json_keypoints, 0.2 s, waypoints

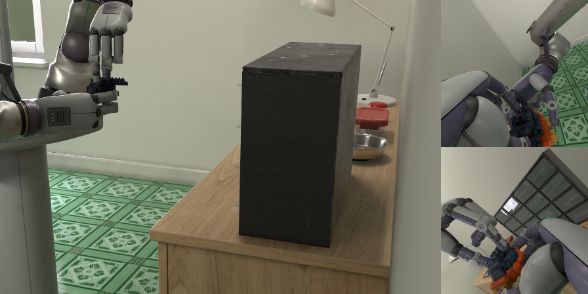R 569 -38 206, -62 78 -5, 79 62 0, 47, tips 16 15 137, 26 88 138, 6 68 139, -11 28 71. L 573 -20 248, 6 -8 -100, -79 61 -9, 19, tips 17 -22 137, 25 -80 139, 6 -36 97, -11 -30 87. Camera 1556 -564 435, -72 63 -29, 65 76 1
{"right": {"points": [643.2, -132.0, 212.7, 542.8, -58.5, 206.0, 595.4, -17.1, 206.3], "thumb": [16.3, 14.9, 136.8], "index": [25.8, 88.1, 137.9], "middle": [5.5, 68.5, 138.5], "ring": [-11.0, 28.2, 71.0]}, "left": {"points": [566.0, -11.1, 367.7, 557.3, -8.2, 246.4, 588.3, -32.3, 250.0], "thumb": [16.6, -21.7, 137.0], "index": [25.0, -79.6, 138.6], "middle": [5.5, -35.7, 97.1], "ring": [-10.9, -30.3, 87.0]}}

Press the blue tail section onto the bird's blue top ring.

{"right": {"points": [642.3, -131.4, 212.1, 547.3, -53.8, 205.5, 589.0, -20.9, 206.0], "thumb": [19.4, 46.6, 129.8], "index": [24.9, 71.3, 134.9], "middle": [5.5, 49.5, 129.2], "ring": [-10.9, 28.3, 70.7]}, "left": {"points": [566.4, -11.6, 373.8, 557.7, -8.4, 252.6, 587.9, -32.2, 255.9], "thumb": [16.5, -22.2, 137.0], "index": [24.5, -79.8, 138.5], "middle": [5.5, -35.9, 97.5], "ring": [-10.9, -30.5, 88.0]}}
